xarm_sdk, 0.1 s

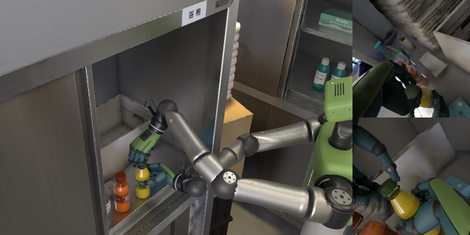R 719 186 1123, 88 41 -24, 42 -91 0, 44, tips 15 15 124, 21 74 125, 4 75 125, -12 76 122, -28 71 109. L 721 182 1204, 0 0 -100, -61 -80 0, 27, tips 16 -25 124, 22 -65 125, 4 -68 125, -12 -62 121, -28 -64 109. Camera 312 1168 2151, 22 -79 -58, -95 -30 3
right.set_servo_cartesian([719.4, 185.5, 1123.4, 179.5, -76.3, 25.6])
right.set_gripper_position(389)
right.move_thumb(15.3, 15.5, 124.4)
right.move_index(20.6, 73.8, 125.4)
right.move_middle(3.6, 75.0, 125.2)
right.move_ring(-12.5, 75.9, 121.6)
right.move_little(-27.6, 71.0, 109.3)
left.set_servo_cartesian([721.1, 181.6, 1203.8, 180.0, 0.2, -37.3])
left.set_gripper_position(238)
left.move_thumb(15.9, -24.7, 124.2)
left.move_index(22.0, -65.2, 125.0)
left.move_middle(4.4, -68.1, 124.6)
left.move_ring(-12.1, -62.2, 121.4)
left.move_little(-27.8, -63.7, 109.3)

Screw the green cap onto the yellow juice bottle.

right.set_servo_cartesian([719.2, 185.3, 1123.1, 179.5, -76.3, 25.7])
right.set_gripper_position(258)
right.move_thumb(12.5, 50.5, 114.4)
right.move_index(20.2, 54.1, 120.5)
right.move_middle(4.1, 64.5, 122.3)
right.move_ring(-12.5, 71.2, 120.9)
right.move_little(-27.8, 69.8, 109.1)
left.set_servo_cartesian([719.3, 179.9, 1200.8, 179.3, 0.0, -61.3])
left.set_gripper_position(105)
left.move_thumb(18.7, -58.4, 112.2)
left.move_index(19.6, -44.3, 118.1)
left.move_middle(5.1, -56.0, 121.5)
left.move_ring(-12.1, -60.2, 121.4)
left.move_little(-27.7, -63.6, 109.3)
